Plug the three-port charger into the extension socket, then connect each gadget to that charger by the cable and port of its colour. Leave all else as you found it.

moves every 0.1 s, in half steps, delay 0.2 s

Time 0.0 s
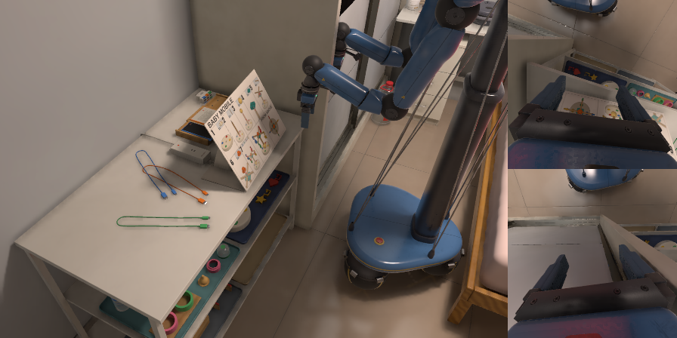C542 R586732654500600500469500405094e661698642 L549732580500600500469500405094e619695548

hold
R508500497501500502500 L493490485499498503500
R521500492500500504500 L483476461501494509500
R534498486503500508500 L472464440503492512500
R543496482504500510500 L466456424501490513500
R550496478505504511500 L462450413501488516500
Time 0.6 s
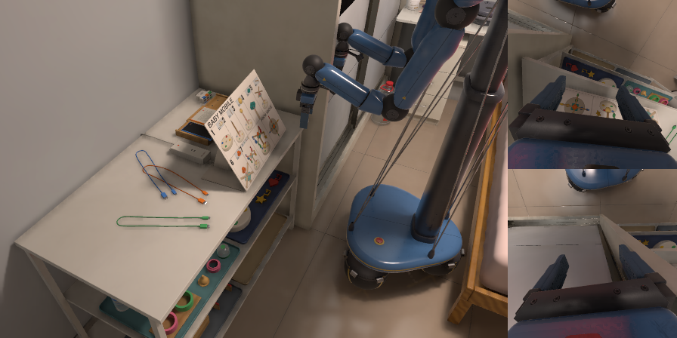C542 R590732652497600501470500405094e667699641 L546727573495600501473499404094e619696546

R552496474504506514500 L457446409502486518500
R551494468505508516500 L455444406502486518500
R549490462507512515500 L454444404500486519500
R545488455507518515500 L456446407500486519500
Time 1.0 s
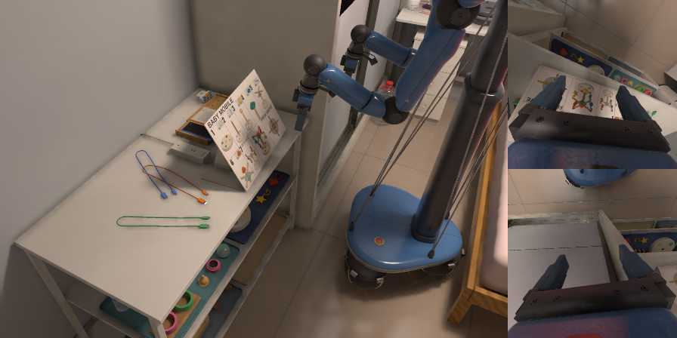C542 R600731647488599504466500406094e679699640 L538717556483599502481498402094e618696543

R541486446506522517500 L458446411502488518500
R532486446507522515500 L458446411502488518500
R523490455505518511500 L456444407503486519500
R513494468503512508500 L455444406500486519500
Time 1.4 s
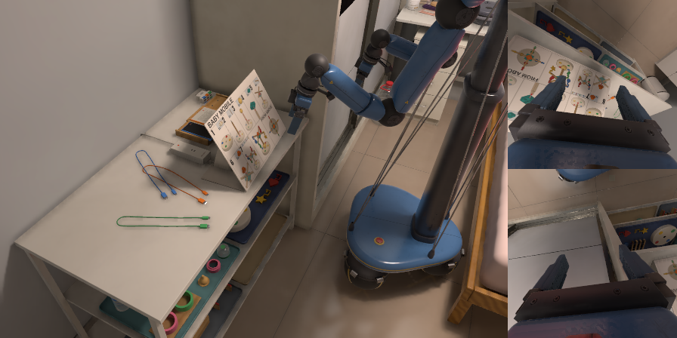C542 R610728637477597512454501411094e696696644 L528705535470595501491498400094e613694538

R508496483502508503500 L454444404500486519500
R505498492 L458448411502486518500
R502498496 L465452423502488515500
L474464443500492512500
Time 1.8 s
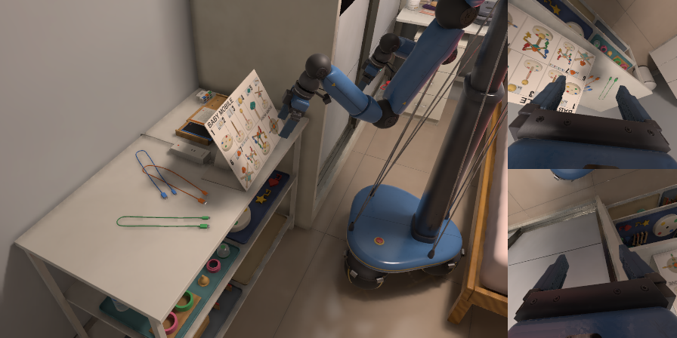C542 R612727631474595517446500416094e698695650 L519693514457590498502499400094e605691530

R500500500 L485478465500494507500
L492490484
hold
L500498500
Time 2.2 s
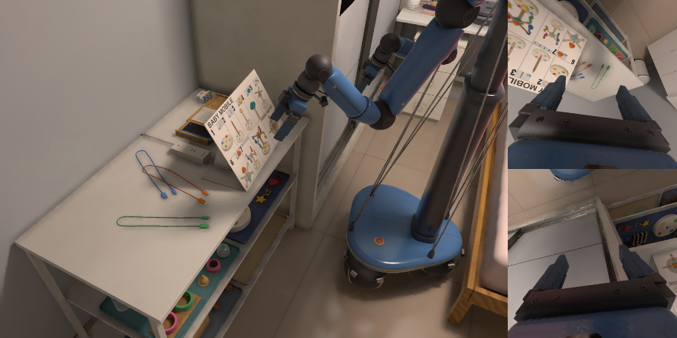C542 R612726630474595517446500416094e698695650 L514686503451587496508500400094e600688524

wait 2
L500500500
R500504500 L500506500
R500518500e501518502 L500518500e503520501
R500536500e501536502 L500534500e503536501
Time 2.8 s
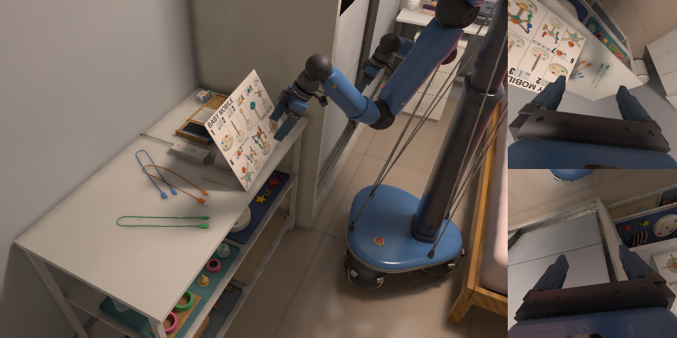C542 R612727631474595517446500416094e698695650 L514686503451587496508500400094e600688524

R500546500e503542501 L500546500e504546502
R500548500e504540502 L498548501e507544503
R500544500e503540501 L500542500e504542502
R500538500e500540500 L500538500e503540501
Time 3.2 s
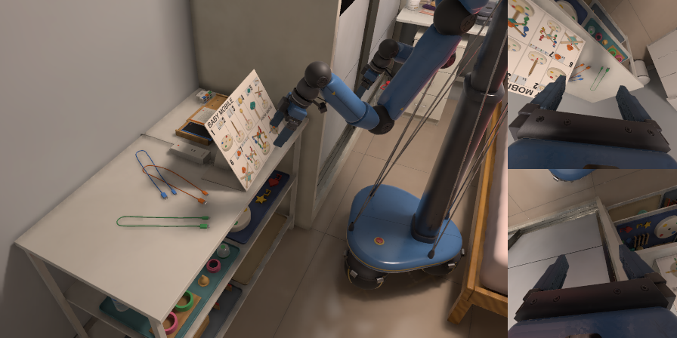C542 R612735631474595517446500416094e698703650 L514695503451587496508500400094e601696524

R500532500e500540500 L500534500e500540500
R500522500e496540498 L500524500e494536499
R500508500
hold
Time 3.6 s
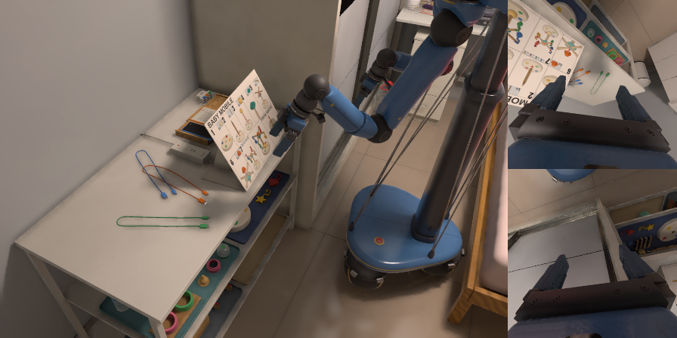C542 R612743631474595517446500416094e698710650 L513702503451587496508500400094e600703524

hold
hold
hold
B501501500
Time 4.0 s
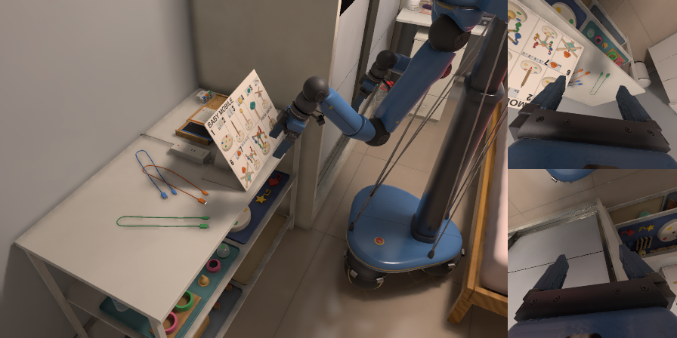C542 R612744631474595517446500416094e698713650 L513703503451587496508500400094e599705524

B503504502
B508509506
L499502498501500502500 B513515509
B518520512
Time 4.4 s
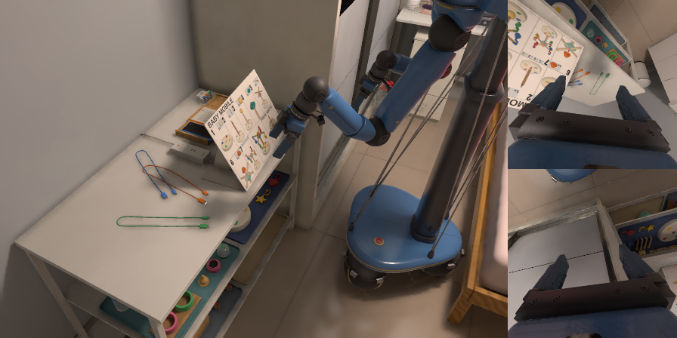C542 R612744630474595517446500416094e697713650 L513703503451587496508500400094e599705523

L495506496500500500500 B522525514
B525529517
B528533520
B532537522
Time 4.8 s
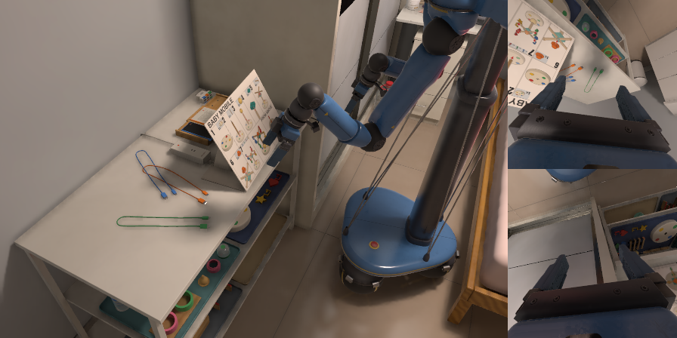C542 R599744621473595516450500414094e680713643 L505703489450586494512500401094e589705512

L499500498 B535540523
B536543525
L496502498 B538545527
B539547527
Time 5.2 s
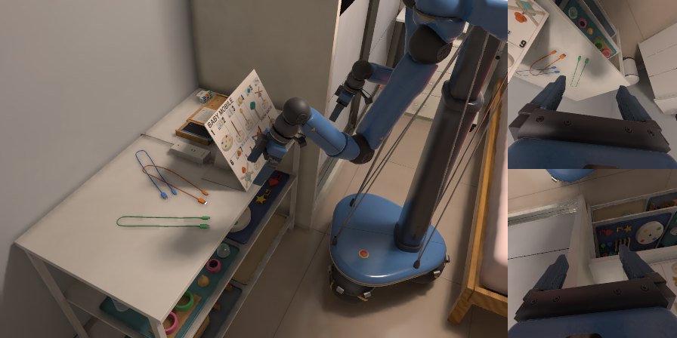C542 R581744606472595514455500411094e663713634 L495703469450586491518500402094e579705499

B540547528
B540547528
B540547528
B539546527
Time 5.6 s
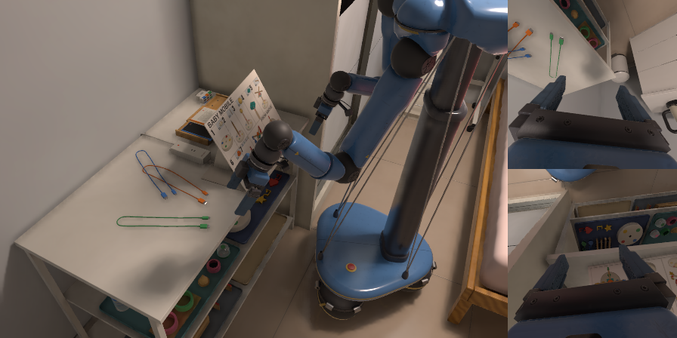C542 R556744583472595512463500407094e637713618 L483703440452587487526500403094e564705476

B537544526
B535541524
B533538522
B531535521
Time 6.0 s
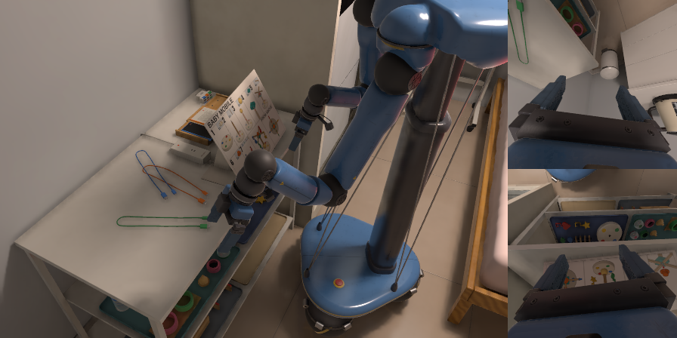C542 R534744559471595509470500404094e611713600 L473704409453587483534500406094e551705453

B527532519
B523527516
B519522513
B515517511
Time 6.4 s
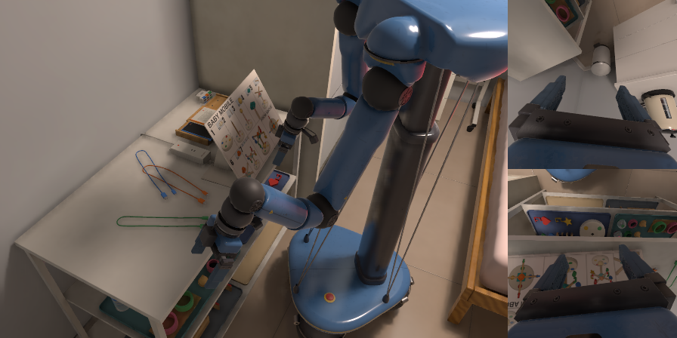C542 R518744538470595508477500403094e593713585 L467704385454587480540500408094e542705434

B511512508
B506507504
hold
hold
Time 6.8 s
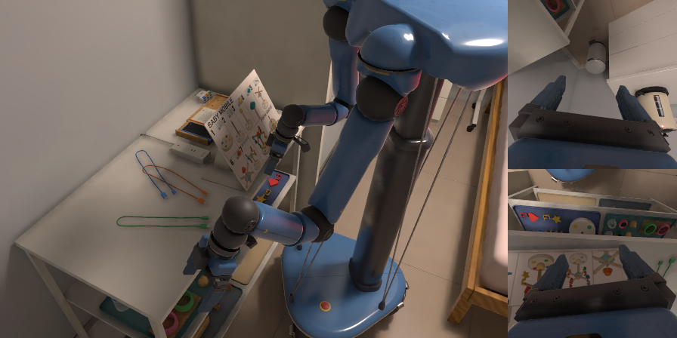C542 R511744527470595507480501402094e583713576 L465704372455587479543500410094e538705424

hold
hold
hold
hold
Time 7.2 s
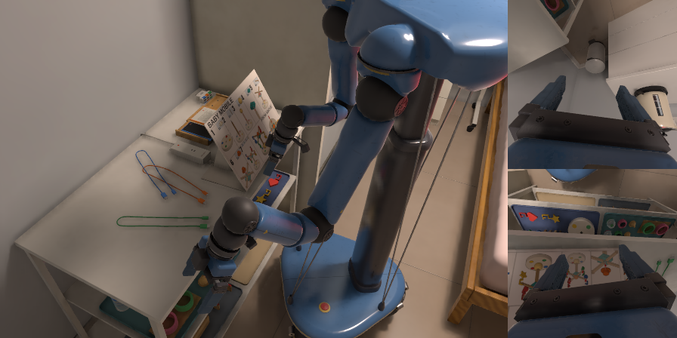C542 R511744527470595506480500402094e583713576 L465703372455586478543500410094e538705423

L492502533509496506500
L488502571517494513500
L484500602526492515500
L481500620534490516500
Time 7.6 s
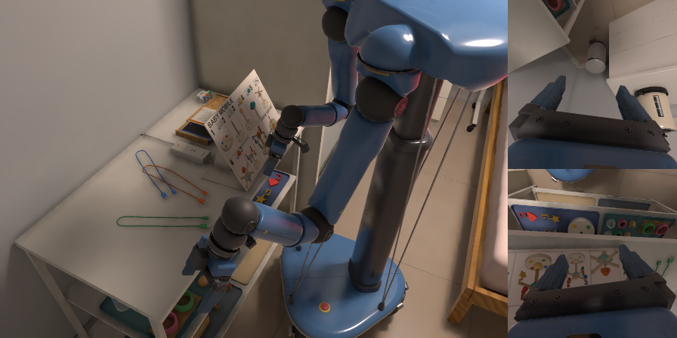C542 R510744527470595507480500402094e583713576 L464704375453586480544503410094e538706424

L481500628537490514500
L483500631540490510460
L485498634542492507460
L486496636544492503460
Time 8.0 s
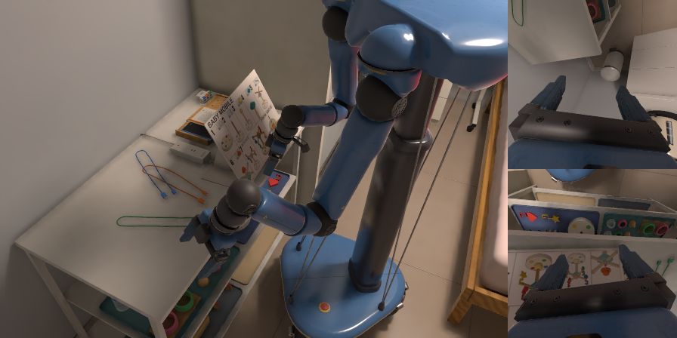C542 R511744527470595506480500402094e583713576 L460704399444583496549529418094e542709433

L488494635544494498500
L491494636543494494460
L493492635543496489460
L493490635543496485473
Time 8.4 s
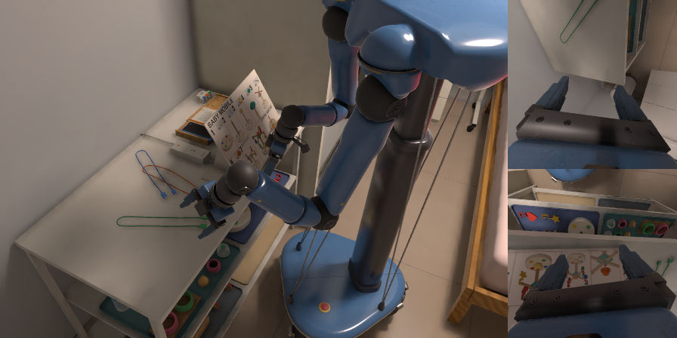C542 R511744527470595506480500402094e583713576 L457703429442580518553553434077e544711440

L494488634542498481500
L496486637542498476500
L500484635539500471500
L501482634535500469500
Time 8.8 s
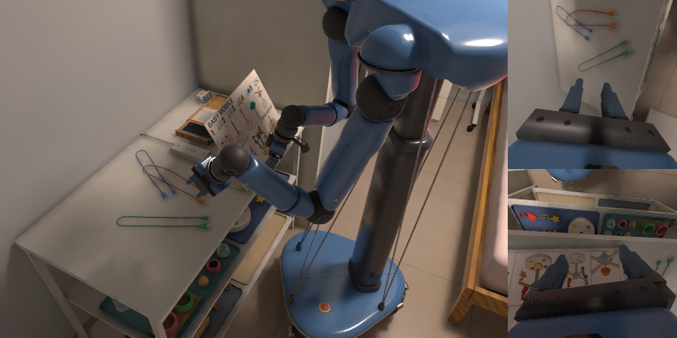C542 R511744527470595506480500402094e583713576 L455701458450576541562565455036e542711445

L503482633533500465500
L503482633530502462500
L505480632527504457500
L507478631523504455500
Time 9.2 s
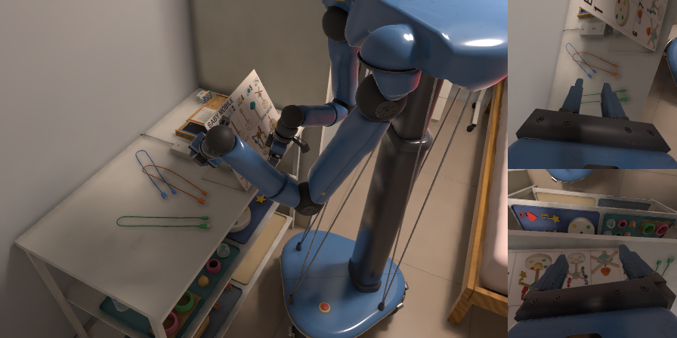C542 R511744527470595506480500402094e583713576 L456698488467573560577558472036e535708451

L508476630520506452500
L512478627515508448500
L513480622509508447500
L513482615506510449500
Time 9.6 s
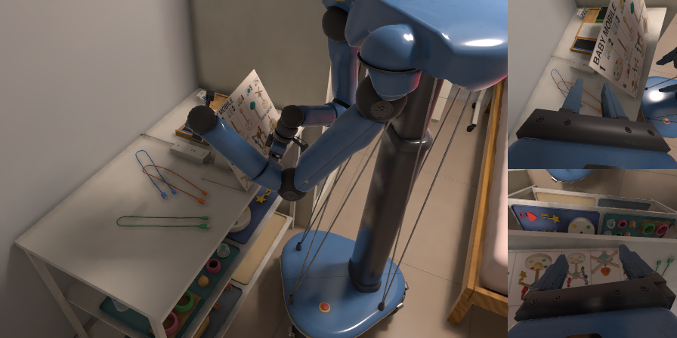C542 R511744527470595507480500402094e583713576 L457693516493568573592533478036e523702460

L513486607501510452500
L513492596496510455500
L514496583492510460500
L513500572489510464500
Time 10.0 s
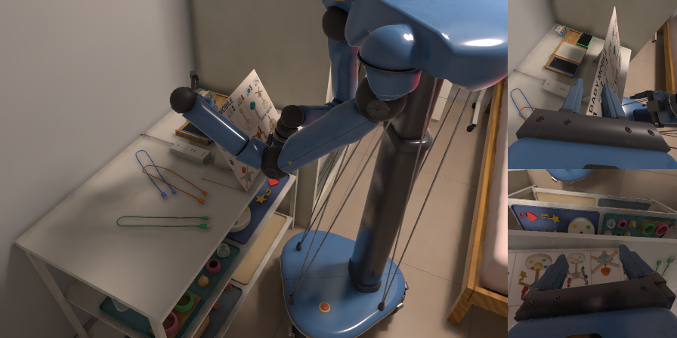C542 R511744527470595506480500402094e583713576 L460690542524562575596497472036e512691473

L513504563486510471500
L517506553484510475500
L519508542483510477500
L521508534484508482500
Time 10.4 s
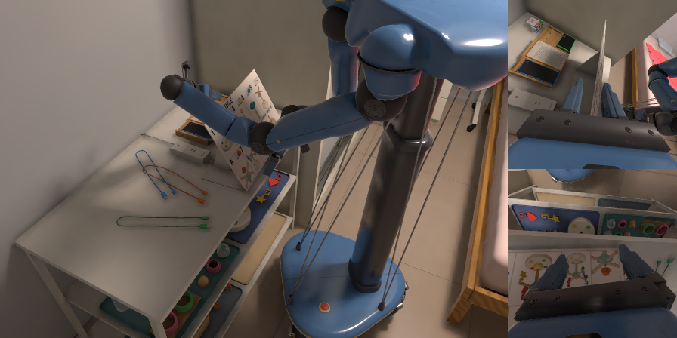C542 R511744527470595506480500402094e583713576 L463690558546558567589469466036e505678484

L521510527485506488500
L519510519489504493500
L515508512
L509506506
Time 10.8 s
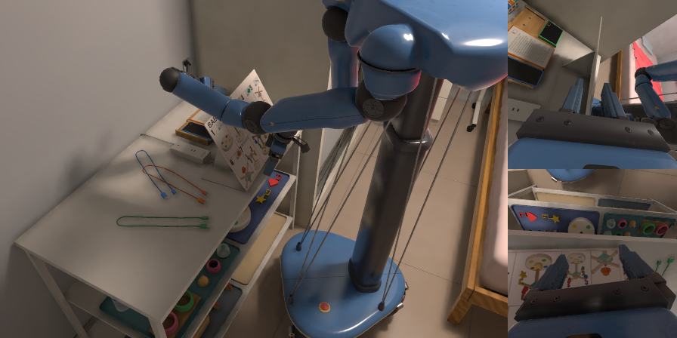C542 R511744527470595506480500402094e583713576 L468693567560558556580451465036e501666493

L504504502500500500500
L500500500
hold
hold
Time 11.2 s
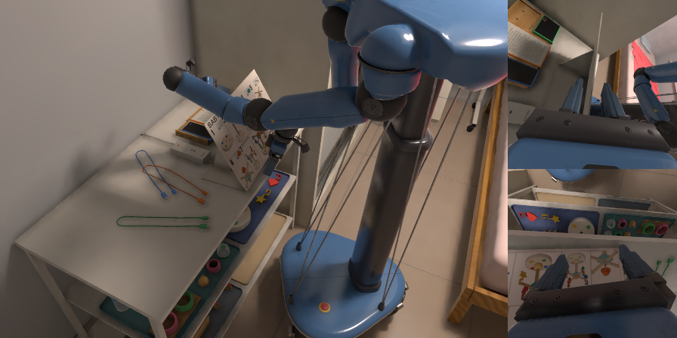C542 R511744527470595506480500402094e583713576 L470694568560558555580450466036e502666494

hold
L513508509
L524518520
L530524526
L530524526
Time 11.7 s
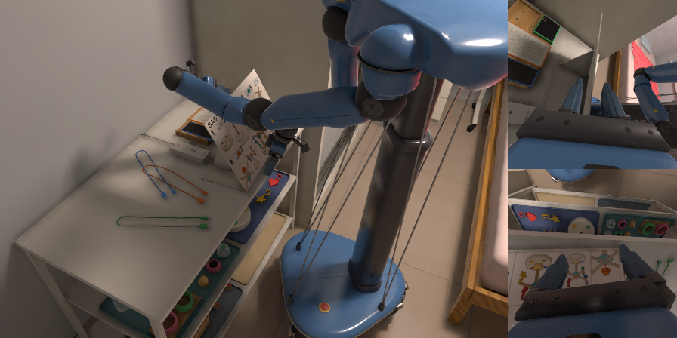C542 R511744527470595506480500402094e583713576 L470695569560558555580450466036e503667494

L527524523
L521518518
L512512511
L505504504
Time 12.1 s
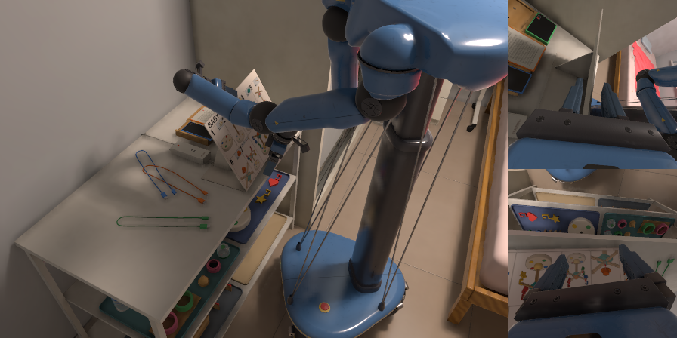C542 R511744527470595506480500402094e583713576 L477700574560558555580450466036e507671496

L501500502
L500500500500502500465
hold
hold
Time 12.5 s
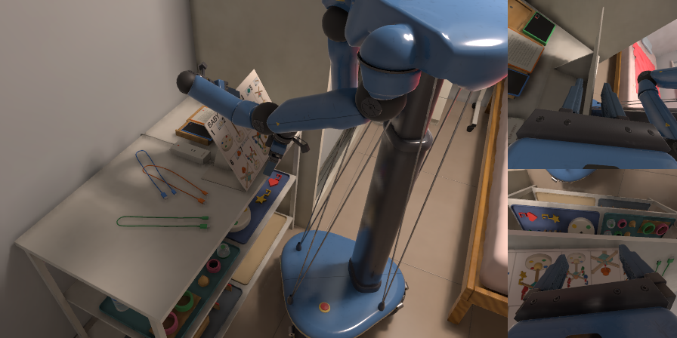C542 R511744527470595506480500402094e583713576 L478702576560558555580450466036e508672497

hold
hold
hold
hold
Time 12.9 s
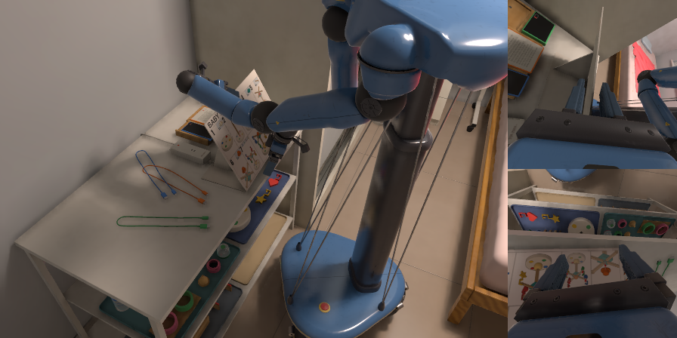C542 R511744527470595506480500402094e583713576 L478702576561558554579450465023e507671497

hold
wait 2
L502486499
L502470499
L500456500502498499500
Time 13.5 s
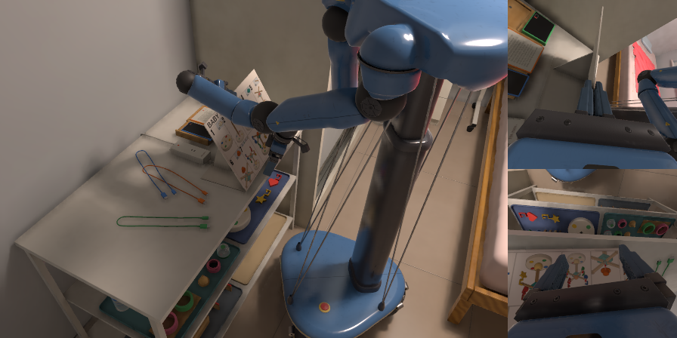C542 R511744527470595506480500402094e583713576 L478702576561558554579450465007e507671497

L500450500
L502454499
L502464499
L500478500
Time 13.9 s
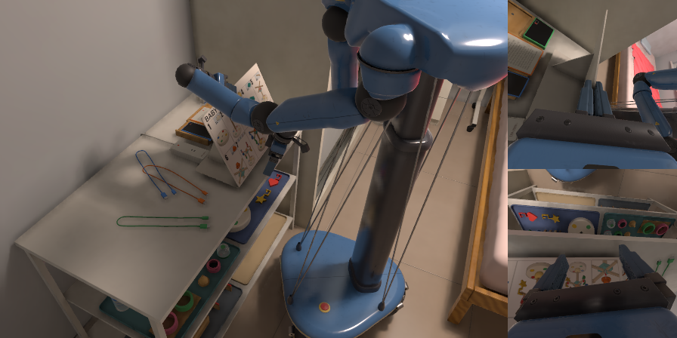C542 R511744527470595506480500402094e583713576 L478694576560558555580450466007e507671497

L500490500
hold
hold
L502498499499500498500
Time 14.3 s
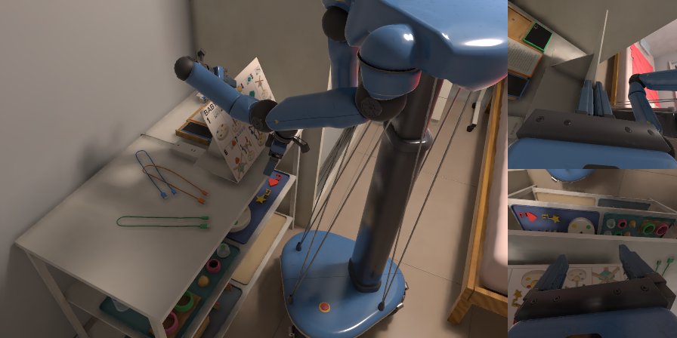C542 R511744527470595506480500402094e583713576 L478689576560558555580450465007e507670497

L498496497
L486492481499494498500
L468488461500486500500
L451488441500480500500
L443488427501478497500
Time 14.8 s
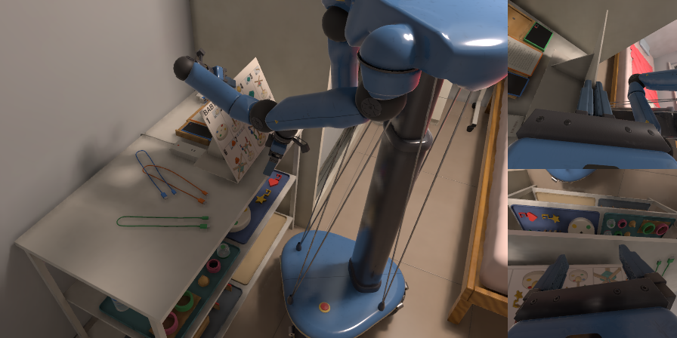C542 R511744527470595506480500402094e583713576 L477688574559558556580450467007e506670496

L439490422501476497500
L438494423499474498500
L438496423499474498500
L439498422500474500500
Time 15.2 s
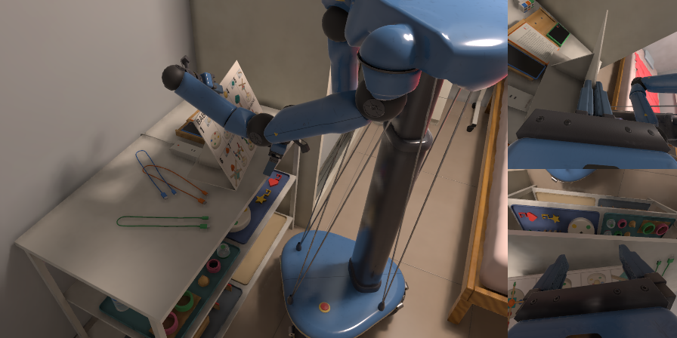C542 R511744527470595506480500402094e583713576 L465686560549558565584449481007e504676486

L438498421500474500500
L440498420500474500500
L440498420500474500500
L442500419501474497500
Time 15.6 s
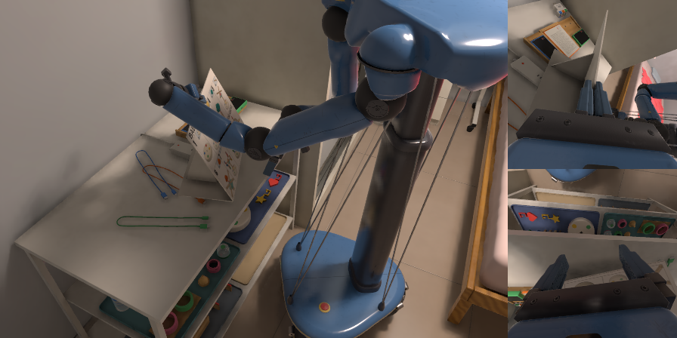C542 R511744527470595506480500402094e583713576 L451686542535558574586450499007e502679474

L443498417501474497500
L445498416500474500500
L445498416500472500500
L447498415501472497500
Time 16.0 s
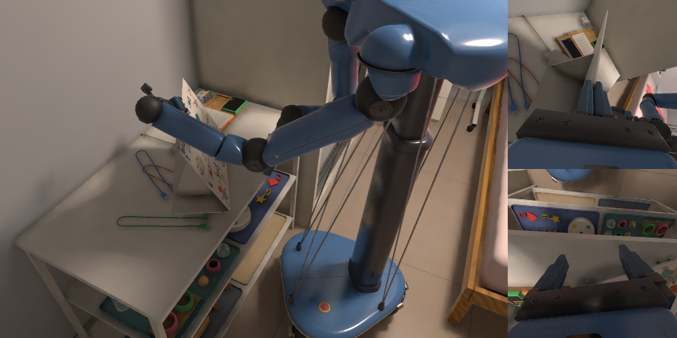C542 R511744527470595506480500402094e583713576 L438686524520558579584449516007e500680464

L450498413501472497500
L450498413501472497500
L452498412501472497500
L452496409501472497500
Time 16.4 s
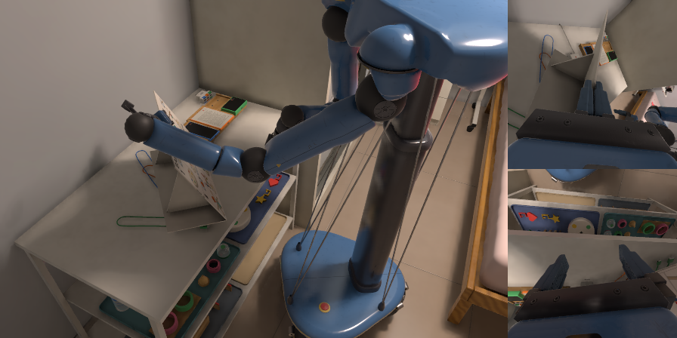C542 R511744527470595506480500402094e583713576 L426686505503558582579449534007e499681454

L454498408501472497500
L454498408501472497500
L457498409501472497500
L459496408501472497500
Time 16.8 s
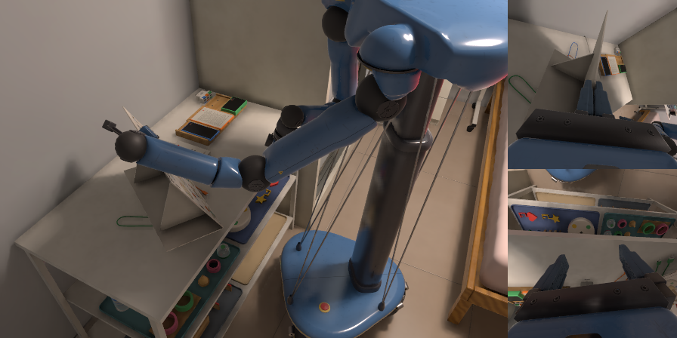C542 R511744527470595506480500402094e583713576 L414686483484557580568447551007e498679442

L460498407502472496500
L462498406503472498500
L464496405502472499500
L463496403501472497500
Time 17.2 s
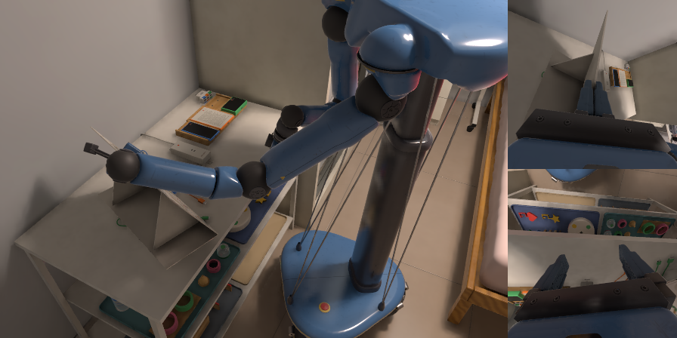C542 R511744527470595506480500402094e583713576 L406686465470557576556445563007e498677435

L464500405501472497500
L466504405502472499500
L469510409503472498500
L471520417503474498500
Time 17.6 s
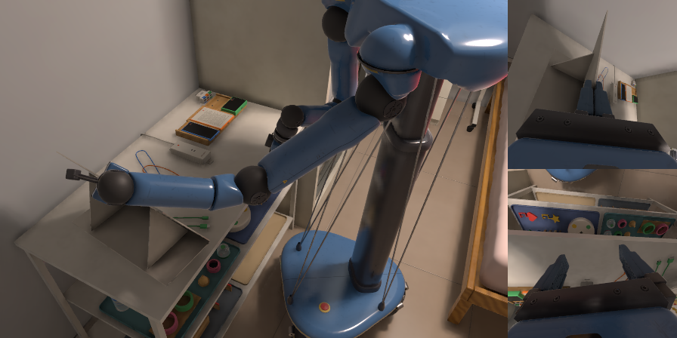C542 R511744527470595506480500402094e583713576 L397686443455557569541444572007e497673427

L478532438502480499500
L487542461500486500500
L495542482499492498500
L500538493
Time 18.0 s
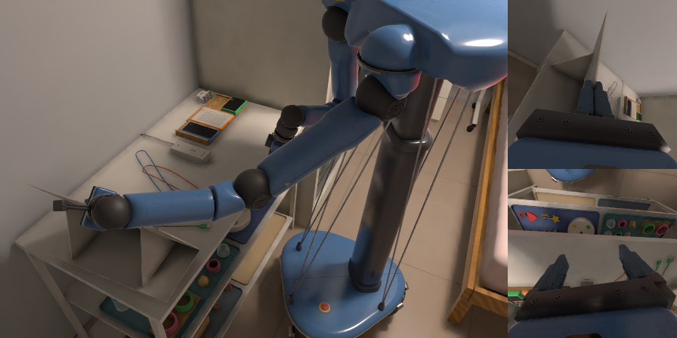C542 R511744527470595506480500402094e583713576 L391691425443556560526443578007e498669420

L500526496502500499500
L498518494
L499510491
L500504493
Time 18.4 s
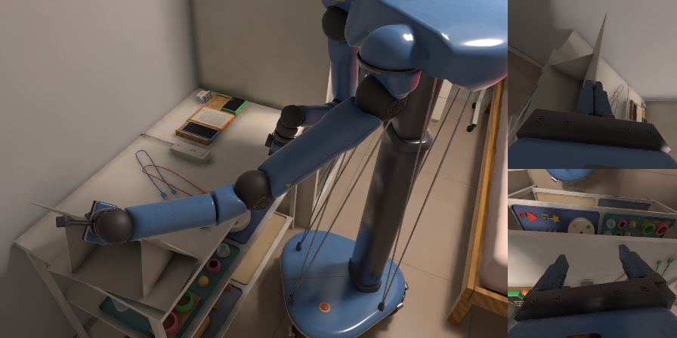C542 R510744527470595506480500402094e583713576 L390700423442557558523443579007e498670420

L501500497
hold
hold
hold
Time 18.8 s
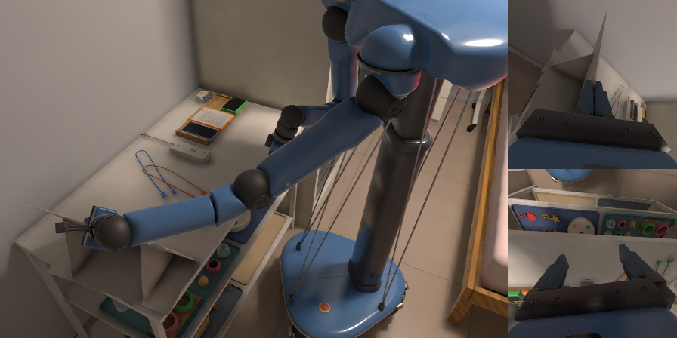C542 R511744527470595506480500402094e583713576 L390701421441556558523443579007e497668419

hold
L502498503
hold
hold
hold
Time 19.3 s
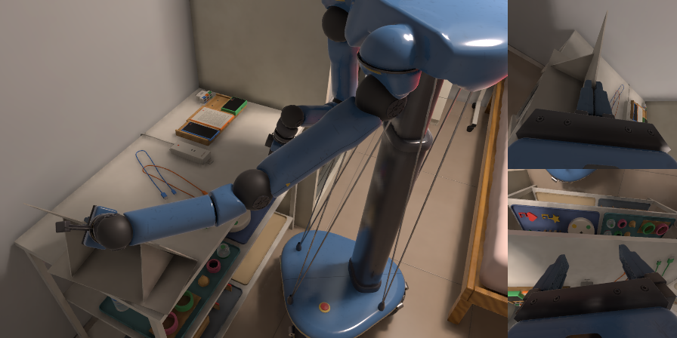C542 R511744527470595506480500402094e583713576 L390701421441556558523443579007e498668419

L503500501500500500523
hold
hold
L500498500
hold
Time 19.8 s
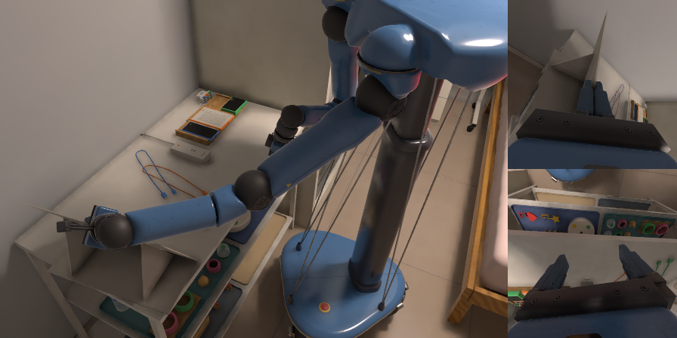C542 R511744527470595506480500402094e583713576 L390701421441556558523443579013e498669419

hold
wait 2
L502498499
hold
hold
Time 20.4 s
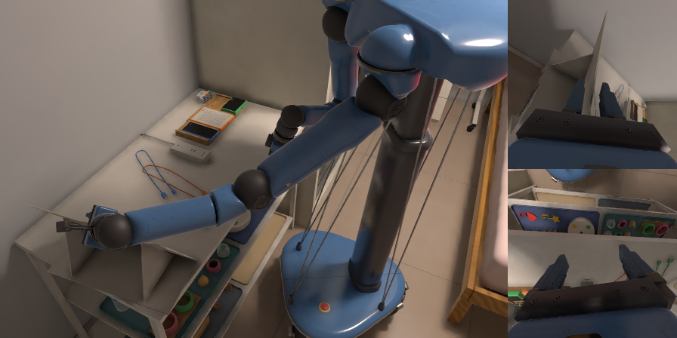C542 R511744527470595506480500402094e583713576 L390701421441556558523443579030e498669419

hold
R488500522502502499500 L509490492
R473500548503504501500 L519480481
R465500569503506501500 L530472472
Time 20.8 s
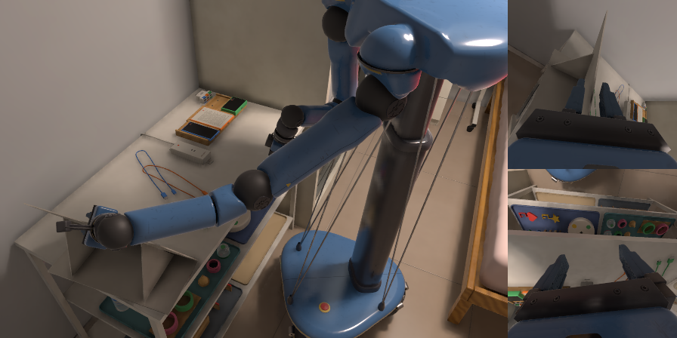C542 R509744529470595507480501402094e584713575 L391700421441557558523443579030e498669419

R460500579503508501500 L537468472
R459500585504508502500 L544466477497502502500
R457500586505508504500 L549464484493502504500
R456500591505508504500 L556468491490504504500
